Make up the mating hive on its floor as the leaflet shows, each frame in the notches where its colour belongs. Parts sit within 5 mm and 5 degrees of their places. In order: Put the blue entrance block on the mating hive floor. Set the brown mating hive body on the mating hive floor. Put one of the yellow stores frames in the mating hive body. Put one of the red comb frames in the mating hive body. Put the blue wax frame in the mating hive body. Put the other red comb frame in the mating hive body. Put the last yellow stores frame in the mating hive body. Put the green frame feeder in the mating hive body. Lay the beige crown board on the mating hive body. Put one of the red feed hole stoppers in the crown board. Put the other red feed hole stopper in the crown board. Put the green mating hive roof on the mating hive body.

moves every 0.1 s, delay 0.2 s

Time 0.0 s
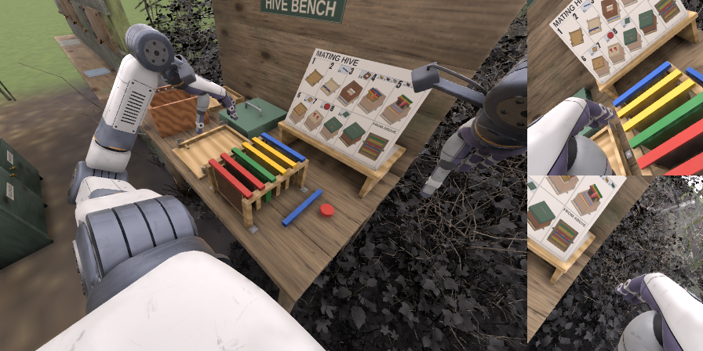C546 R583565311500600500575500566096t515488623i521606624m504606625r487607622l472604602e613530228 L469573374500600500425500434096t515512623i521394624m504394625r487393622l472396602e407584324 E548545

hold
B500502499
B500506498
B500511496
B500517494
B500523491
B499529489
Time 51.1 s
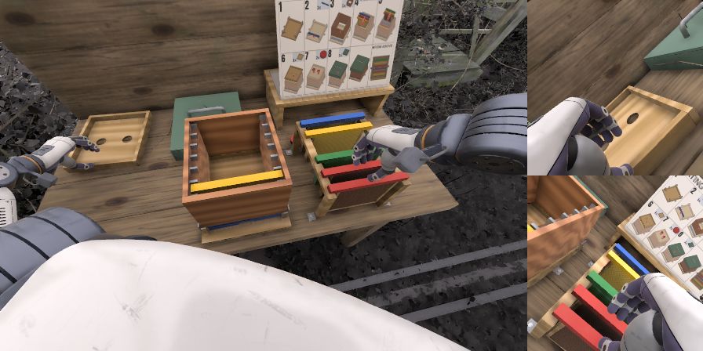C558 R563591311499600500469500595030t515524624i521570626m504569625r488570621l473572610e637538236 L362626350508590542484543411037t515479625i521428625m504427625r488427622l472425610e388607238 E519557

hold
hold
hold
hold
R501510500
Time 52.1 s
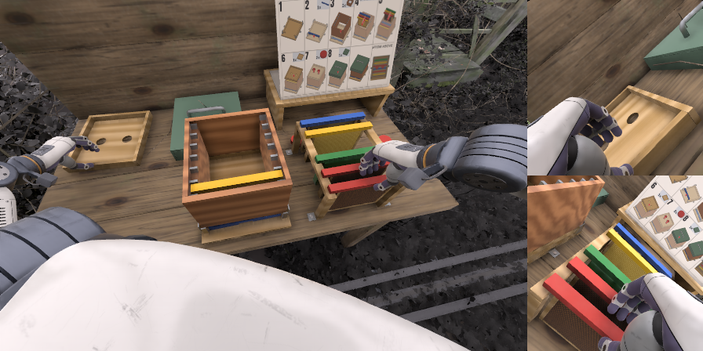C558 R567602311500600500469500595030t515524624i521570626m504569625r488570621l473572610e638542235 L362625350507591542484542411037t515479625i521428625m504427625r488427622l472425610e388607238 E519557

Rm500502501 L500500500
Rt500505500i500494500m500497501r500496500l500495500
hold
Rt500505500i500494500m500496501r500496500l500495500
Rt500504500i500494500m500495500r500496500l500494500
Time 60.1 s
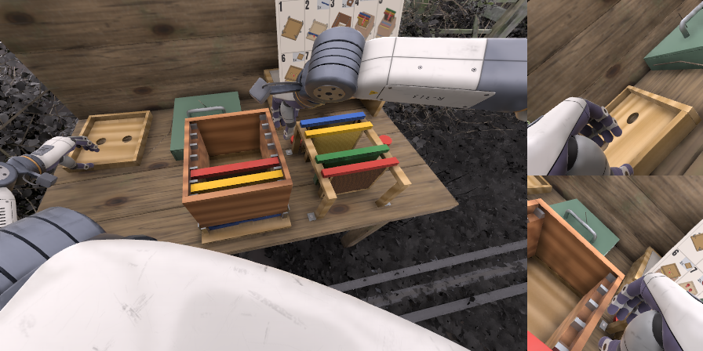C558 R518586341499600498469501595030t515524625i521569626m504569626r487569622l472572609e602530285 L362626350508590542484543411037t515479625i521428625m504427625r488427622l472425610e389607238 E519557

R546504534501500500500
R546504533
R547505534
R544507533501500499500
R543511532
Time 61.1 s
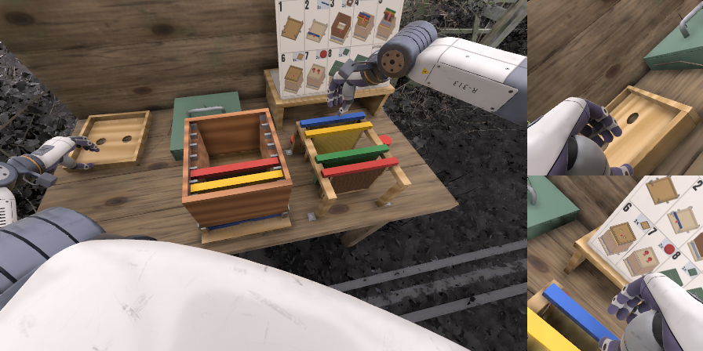C558 R556594369500600499469501595030t515524625i521569626m504569626r487569622l472572609e612541279 L362626349507591542484542411037t515479625i521428625m504427625r488427622l472425610e388607237 E519557

hold
hold
R500510499
R500520499
R500524499
R500520501
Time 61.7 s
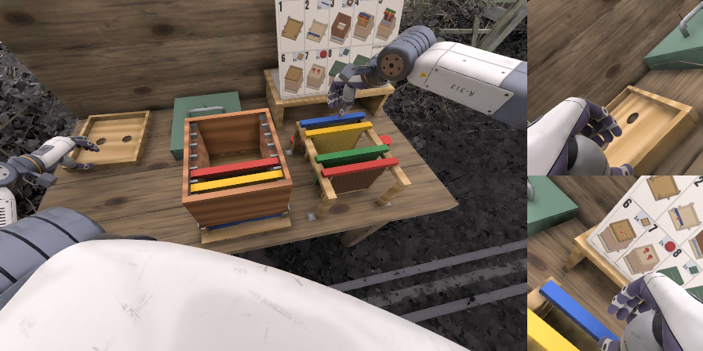C558 R557597369500600500469500595030t515524625i521569626m504569626r487569622l472572609e613543279 L362626350508591542484543411037t515479625i521428625m504427625r488427622l472425610e389607238 E519557

R500512500
R500505500
hold
Rt500507500i500493500m500494500r500494500l500495500
hold
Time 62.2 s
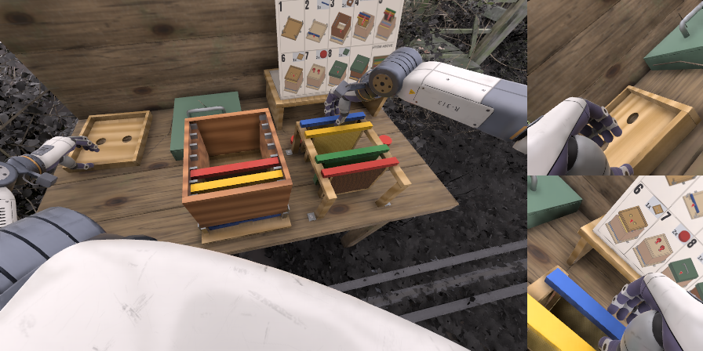C558 R557604369500600500469500595030t515524625i521569626m504569626r487569622l472572609e613546279 L362626350507591542484542411037t515479625i521428625m504427625r488427622l472425610e389607238 E519557

Rt500507500i500492500m500494500r500494500l500495500
Rt500506500i500494500m500494500r500494500l500495500
Rt500501500i500498499m500494500r500494500l500495500
Rm500494500r500494500l500496500
Rt501511497i500492498m500498499r500494500l500492500
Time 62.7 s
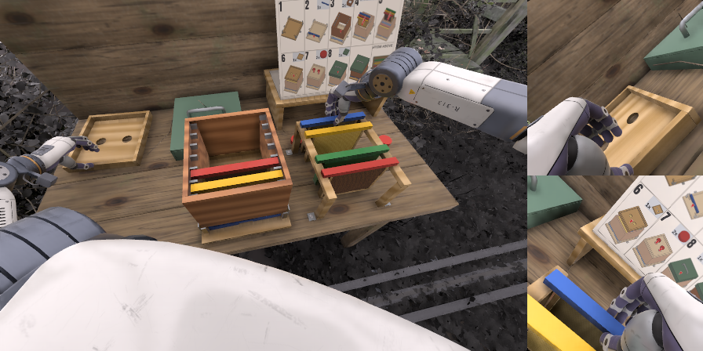C558 R557604369500600500469500595017t514530625i521562627m504561626r487561622l472564609e613546279 L362626350508591542484543411037t515479625i521428625m504427625r488427622l472425610e389607238 E519557

Rt502519494i500489497m501498498
Rt503525491i499487496m501497497r501496499
Rt502524492r501495498
Rt502522493i499487496m500496498
Rt501522493
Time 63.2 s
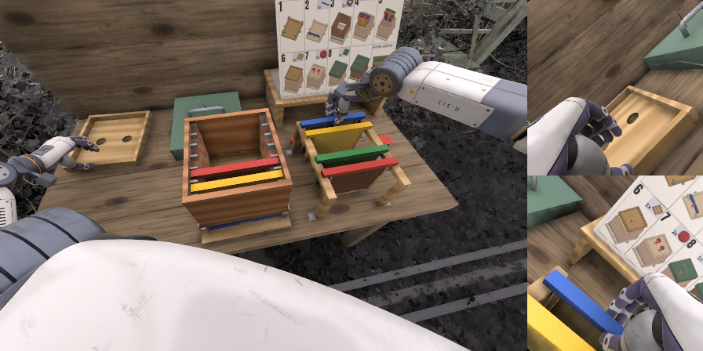C558 R557604369500600500469500595015t515531625i521561626m504560625r487557623l472556609e613546279 L362626350508591542484543411037t515479625i521428625m504427625r488427622l472425610e389607238 E519557

hold
hold
R500490500
R500477500
R500459501
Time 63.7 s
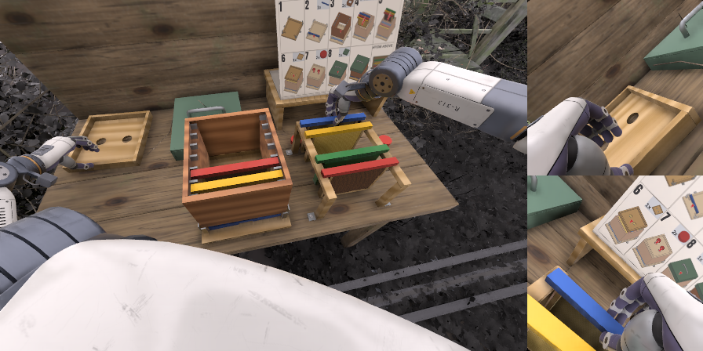C558 R557603369500600500469500595015t515531625i521561626m504560625r487556623l472556609e613546279 L362626349507591542484542411037t515479625i521428625m504427625r488427622l472425610e389607238 E519557

R500447500e499472497
R499439500
R499438499
R498440499
R496440498
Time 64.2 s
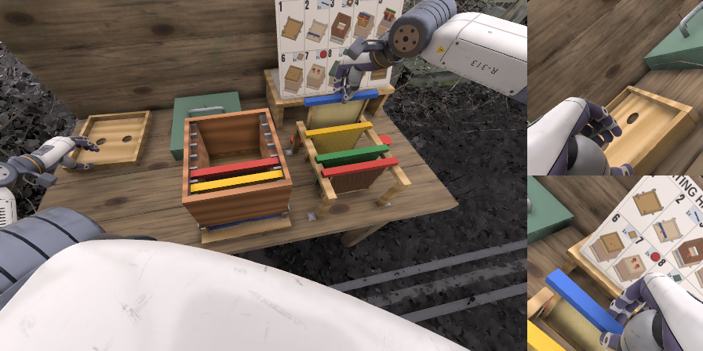C558 R556578369500600500469500595015t515531625i521561626m504560625r487556622l472556609e612534278 L362626350508591542484543411037t515479625i521428625m504427625r488427622l472425610e389607238 E519557

R484447491
R471455483
R458470475
R452484471
R449495469t499522493m500497499r501495498
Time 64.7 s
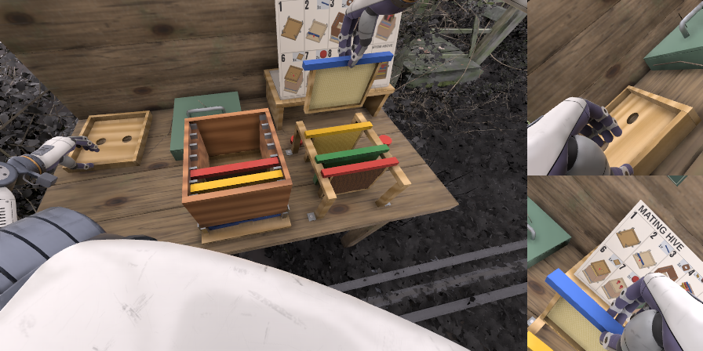C558 R547554363500600500469500595015t515531625i521561626m504560625r487556622l472556609e607521278 L362626350507591542484542411037t515479625i521428625m504427625r488427622l472425610e389607238 E519557

R449500469e485483503
R448503468
R448504468
R448504469
R448504469
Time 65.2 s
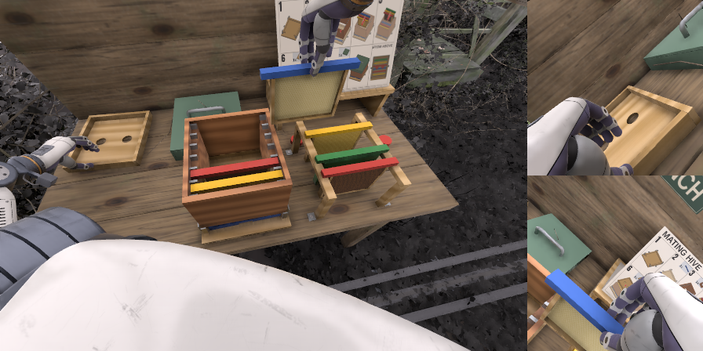C558 R521554348500600500469500595015t515531625i521561626m504560625r487556622l472556609e599514280 L362626350507591542484542411037t515479625i521428625m504427625r488427622l472425610e389607238 E519557

R449504469
R449503469500501501500
R448503469
R451503470
R460503476
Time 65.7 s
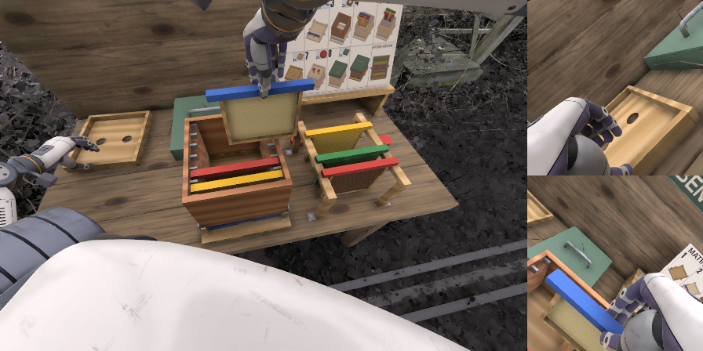C558 R495555333500600500470500595015t515531625i521561626m504560625r487556622l472556609e583507285 L362626350507591542484542411037t515479625i521428625m504427625r488427622l472425610e389607238 E519557

R472502483
R486501492r501494497
R496500497
hold
hold
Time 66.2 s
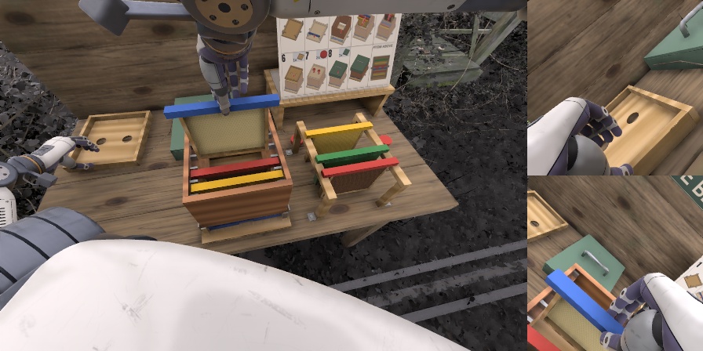C558 R483557325500600500470500595015t515531625i521561626m504560625r487556622l472556609e573505287 L362626350507591542484542411037t515479625i521428625m504427625r488427622l472425610e389607238 E519557

hold
R500503501497498500500
R501509502495497501500
R501526503495497501500e503513507
R501542503497498501500
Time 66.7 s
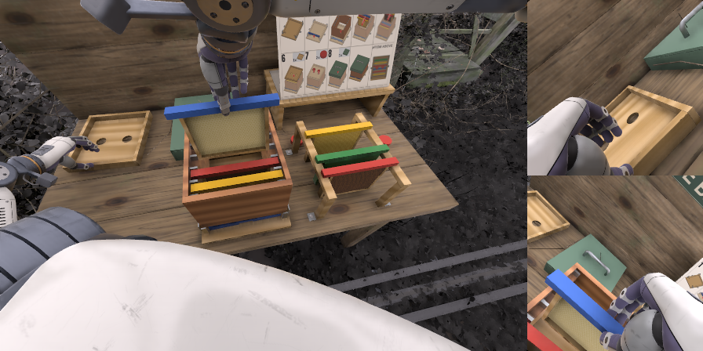C558 R483558326499600497468503595015t515531625i521561626m504560625r487556622l472556609e574507288 L362626350508590542484543411037t515479625i521428625m504427625r488427622l472425610e389607238 E519557

R500553501
R500555500e500531514
R500551500e501542517
R500545500t498522492r501495498e503550517
R500533500e502545513
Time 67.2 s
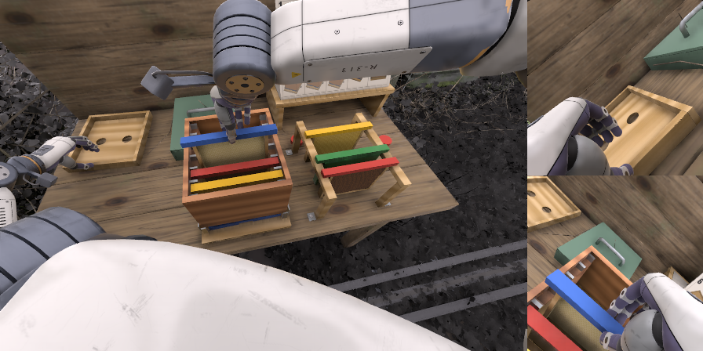C558 R483582326499600494466505594015t515531625i521561626m504560625r487556622l472556609e575520294 L362626350508591542484543411037t515479625i521428625m504427625r488427622l472425610e389607238 E519557

R500524499e503536508
R500516499e501527505
R500514500t499516495i500490497m500498499r500496498e502520503
R500508501t499506499i500497499m500499500r500499499e499513502
R500503502t500499500i500501500m500501500r500501500l500501500
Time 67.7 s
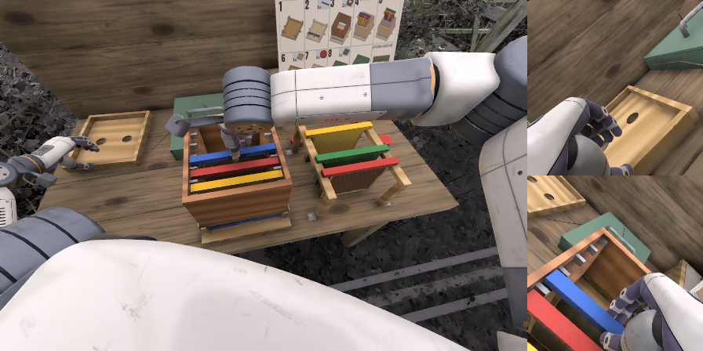C558 R483594326498600494466505594015t515530625i521561626m504560625r487557622l472556609e576537298 L362626350508591542484543411037t515479625i521428625m504427625r488427622l472425610e389607238 E519557

Rt500497500i500503500m500503500r500503500l500504500
Rt500496500i500505500m500505500r500505500l500506500
Rt500496499i500507499m500506500r500510500l500509500
Rt500498499i500504499l500509500
Rt500500499i500501499r500505500l500507500
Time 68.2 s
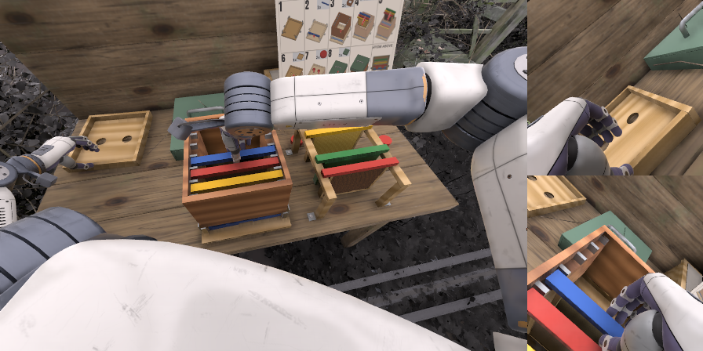C558 R483595326498600494466505594025t515526625i521567626m504565625r487563622l472562609e576538298 L362626350508591542484543411037t515479625i521428625m504427625r488427622l472425610e389607238 E519557

R500496500t500501500i500499500
R500486500i500499500
R507478500t500501500i500499500
R524475499
R542478499t500498500i500502500m500502500r500502500l501503500
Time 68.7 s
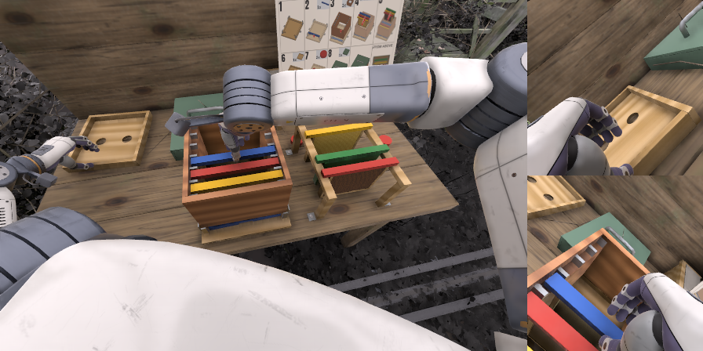C558 R484590326498600494466505594026t515526624i521567625m504567625r487568622l472569609e577536298 L362626349508591542484542411037t515479625i521428625m504427625r488427622l472425610e389607237 E519557

R555487498501501500500
R559496497m500502500
R560502497501501499500
R559504498501501499500
R560504498
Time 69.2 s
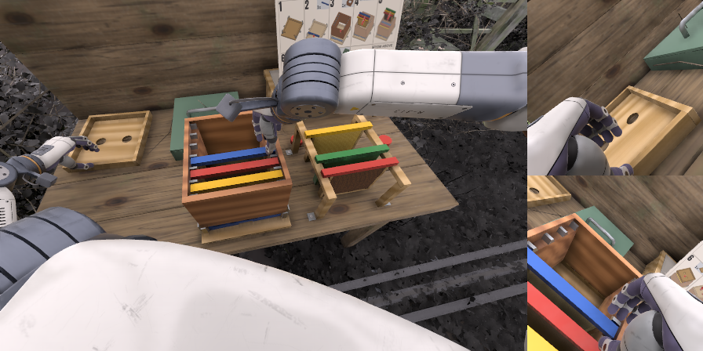C558 R508585325498600496467504594030t515524624i521569626m504569625r487570622l473571609e599534287 L362625350508590542484543411037t515479625i521428625m504427625r488427622l472425610e388607238 E519557

R560504497501500499500
R560504497501500499500
R559505498502501499500
R560506498
R558507497502501499500
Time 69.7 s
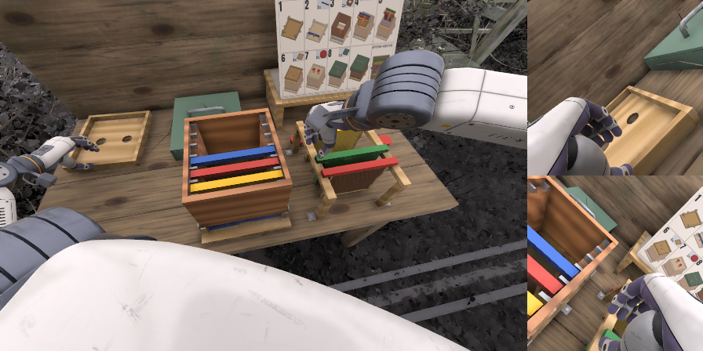C558 R538587324500600498468501595030t515524624i521569626m504569625r487570622l473572609e623538267 L362626349508590542484543411037t515479625i521428625m504427625r488427622l472425610e389607238 E519557

R558510498
R551514498
R535517499
R518516500
R506510500
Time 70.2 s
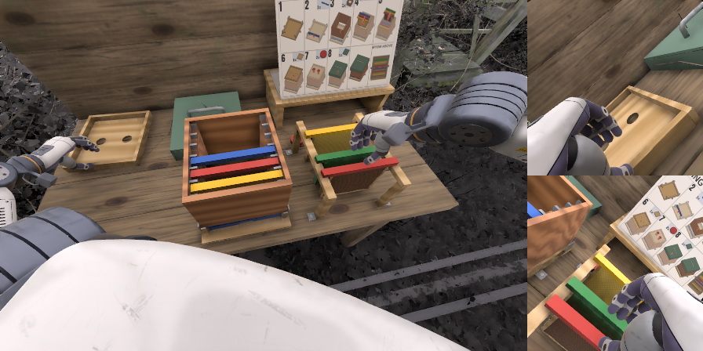C558 R563592323500600500469500595030t515524624i521569626m504569625r487570622l473572609e635545246 L362625350508590542484543411037t515479625i521428625m504427625r488427622l472425610e388607238 E519557

R501504500
hold
hold
R500510500e501500499
R500519501
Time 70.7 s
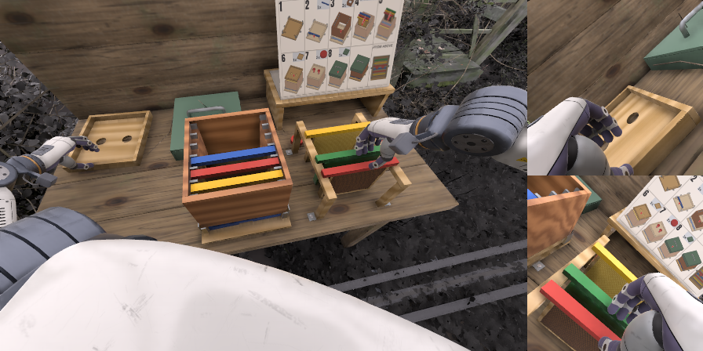C558 R565595322500600500469500595030t515524624i521569626m504569625r487570622l473572609e636546244 L362626350508591542484543411037t515479625i521428625m504427625r488427622l472425610e389607238 E519557

R500523500
R500519500
R500512500
R500505500
hold
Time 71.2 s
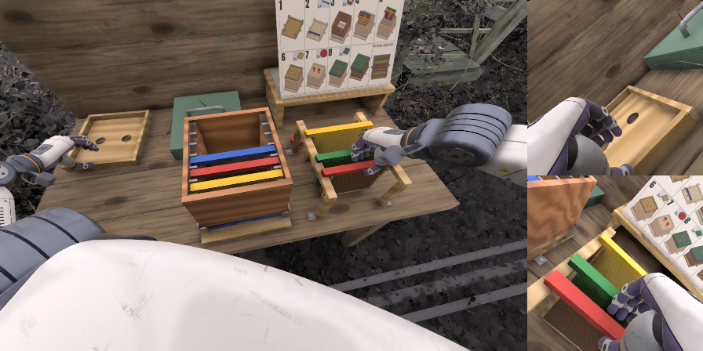C558 R565602323500600500469500595029t515524624i521569626m504568625r487570622l473572609e636548245 L362625350507591542484543411037t515479625i521428625m504427625r488427622l472425610e388606238 E519557

R500503500t500506500i500494500m500496501r500494500l500495500
hold
Rt500506500i500494500m500495500r500494500l500495500
Rt500505500i500494500m500494500r500494500l500496500
Rt500499500i500499500m500494500r500494500l500496500
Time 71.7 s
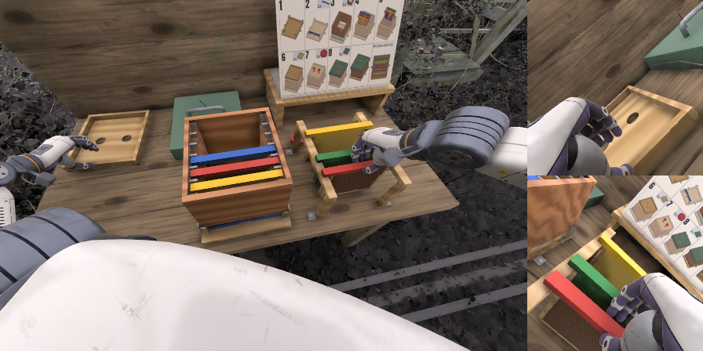C558 R565602323500600501469499595020t515529625i521564626m504565626r487564622l473567609e636548245 L362625350508591542484543411037t515479625i521428625m504427625r488427622l472425610e388606238 E519557

Rt500499500m500495500r500494500l500496500
Rt500503499i500496499m500499499r500495499l500493500
Rt501512497i500493498m500500499
Rt502519494i500490497m500498498
Rt502522493i499489497m501495498
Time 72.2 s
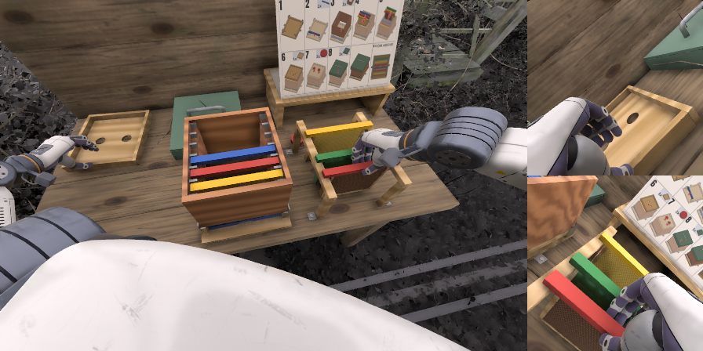C558 R565603323500600500469500595017t515529625i521561626m504560625r487557622l472558609e636548245 L362625350508591542484543411037t515479625i521428625m504427625r488427622l472425610e388606238 E519557

Rr501497499
Ri499488496
hold
hold
R500489500
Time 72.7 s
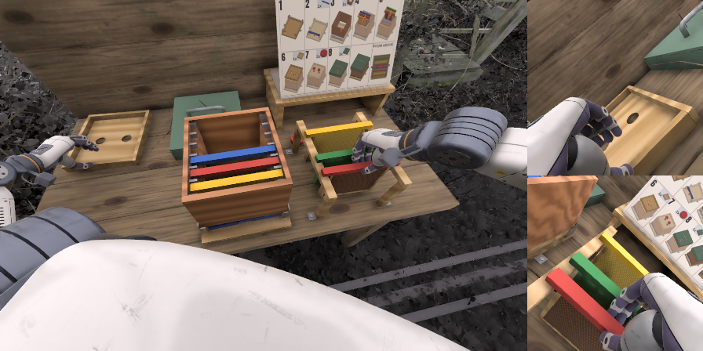C558 R565603323500600500469500595015t516531624i520561626m505560625r487557622l473557609e636548245 L362625349507591542484542411037t515479625i521428625m504427625r488427622l472425610e388606238 E519557

R500477500
R500459500
R500447500
R500440500
R499439500e497472501
